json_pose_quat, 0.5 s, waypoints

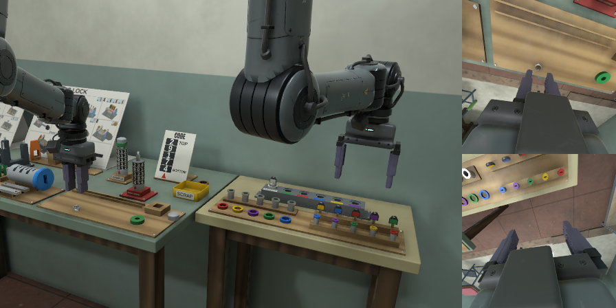R 394 -345 993, 0 0 -100, 0 -100 0, 94. L 243 348 872, 0 0 -100, 13 -99 0, 28. Base. Camera -416 -399 1244, 87 40 -27, 43 -90 5
{"right": {"position": [0.394, -0.345, 0.993], "rotation": [0.000, -1.000, 0.000, 0.000], "gripper": 0.094}, "left": {"position": [0.243, 0.348, 0.872], "rotation": [0.000, 0.998, 0.066, 0.001], "gripper": 0.028}, "base": [0.000, 0.000, 0.000]}

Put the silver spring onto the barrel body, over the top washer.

{"right": {"position": [0.394, -0.345, 0.994]}, "left": {"position": [0.241, 0.350, 0.820], "rotation": [-0.001, 0.998, 0.071, 0.001]}}
